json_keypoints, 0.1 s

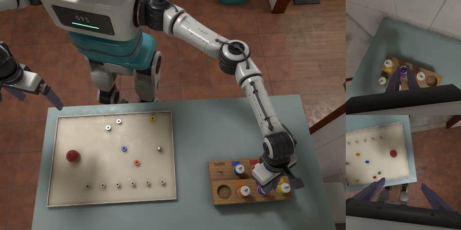R 435 -68 243, 0 0 -100, 0 -100 0, 128. L 506 736 140, 23 25 -94, 74 -68 0, 20. Base. Camera 691 455 1030, -37 -10 -92, -25 97 0
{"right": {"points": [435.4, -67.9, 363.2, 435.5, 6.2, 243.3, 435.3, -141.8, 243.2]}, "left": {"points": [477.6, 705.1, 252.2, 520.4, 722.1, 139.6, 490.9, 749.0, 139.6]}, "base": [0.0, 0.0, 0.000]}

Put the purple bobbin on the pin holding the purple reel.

{"right": {"points": [435.2, -67.9, 363.3, 435.3, 6.2, 243.4, 435.2, -141.8, 243.3]}, "left": {"points": [477.4, 705.5, 249.4, 518.5, 724.0, 136.8, 492.7, 747.7, 136.7]}}
